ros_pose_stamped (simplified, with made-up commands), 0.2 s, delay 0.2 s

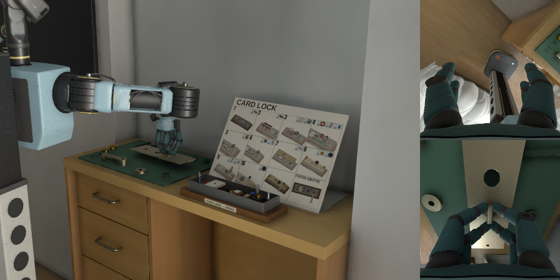R 467 -257 59, 0 0 -100, 97 -24 0, 3, tips 20 -9 130, 19 11 130, -19 5 129, -19 -4 128. L 299 301 256, 0 0 -100, 39 -92 0, 112, tips 19 66 131, 19 -66 131, -19 -66 131, -19 66 131. Base. Camera -1067 -1218 613, 85 44 -27, 46 -89 0
right_pose: {position: {x: 0.4667, y: -0.2569, z: 0.0587}, orientation: {x: -0.788, y: -0.616, z: -0.001, w: 0.001}}
right_gripper: {position: 0.0031}
right_thumb: {thumb_x: 0.0195, thumb_y: -0.0087, thumb_z: 0.1299}
right_index: {index_x: 0.0186, index_y: 0.0105, index_z: 0.1304}
right_middle: {middle_x: -0.0186, middle_y: 0.0055, middle_z: 0.1289}
right_ring: {ring_x: -0.0186, ring_y: -0.0042, ring_z: 0.1284}
left_pose: {position: {x: 0.2990, y: 0.3012, z: 0.2564}, orientation: {x: -0.980, y: -0.198, z: -0.001, w: 0.000}}
left_gripper: {position: 0.1117}
left_thumb: {thumb_x: 0.0186, thumb_y: 0.0661, thumb_z: 0.1310}
left_index: {index_x: 0.0186, index_y: -0.0661, index_z: 0.1310}
left_middle: {middle_x: -0.0186, middle_y: -0.0661, middle_z: 0.1310}
left_ring: {ring_x: -0.0186, ring_y: 0.0661, ring_z: 0.1310}
base: {forward: 0.0000, left: 0.0000, turn_left: 0.000}

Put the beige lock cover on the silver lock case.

right_pose: {position: {x: 0.4309, y: -0.2723, z: 0.1329}, orientation: {x: -0.866, y: -0.501, z: -0.005, w: 0.003}}
right_gripper: {position: 0.0000}
right_thumb: {thumb_x: 0.0184, thumb_y: 0.0160, thumb_z: 0.1150}
right_index: {index_x: 0.0196, index_y: -0.0275, index_z: 0.1024}
right_middle: {middle_x: -0.0186, middle_y: -0.0263, middle_z: 0.1040}
right_ring: {ring_x: -0.0186, ring_y: 0.0266, ring_z: 0.1045}
left_pose: {position: {x: 0.2990, y: 0.3016, z: 0.2563}, orientation: {x: -0.980, y: -0.198, z: -0.001, w: 0.000}}
base: {forward: 0.0000, left: -0.0001, turn_left: 0.000}
